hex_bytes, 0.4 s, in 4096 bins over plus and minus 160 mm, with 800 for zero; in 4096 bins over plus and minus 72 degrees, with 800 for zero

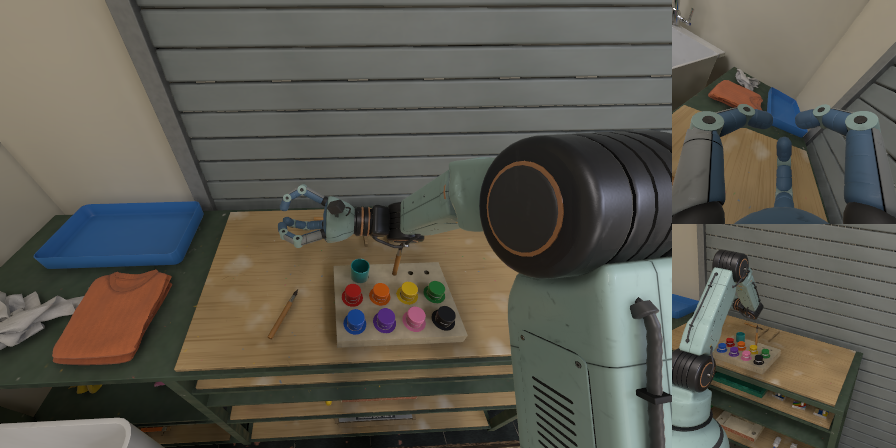R -112 375 414, -100 -1 5, 5 -5 100, 29, tips 0 -22 133, 19 11 133, -19 11 132. Base. Camera 621, 0 69 73, 100 0 0

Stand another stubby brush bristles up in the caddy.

800800800800800800CBE8008008008008008008008008007FE9AC800
